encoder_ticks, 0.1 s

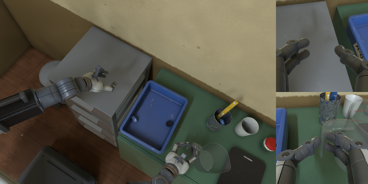R joints 46 72 99 71 -31 0, 610 -579 72, 88 -21 -42, -18 -98 10, 4, tips 0 -10 145, 12 11 146, -12 10 146. L joints -30 86 99 -18 -43 115, 669 -134 128, 70 -17 -69, -24 -97 0, 45, tips 0 32 146, 12 -30 147, -12 -30 147. Torso joints 703. Camera 334 -431 1006, 37 16 -92, 52 -86 5
2572,2872,99,2858,1692,2050,4,0,-10,145,12,11,146,-12,10,146,1703,3029,99,1847,1564,3355,45,0,32,146,12,-30,147,-12,-30,147,703

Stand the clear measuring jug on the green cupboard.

2571,2857,103,2880,1700,2019,0,0,9,134,12,-8,137,-12,-3,140,1703,3028,99,1847,1564,3355,44,0,31,146,12,-30,147,-12,-30,147,703
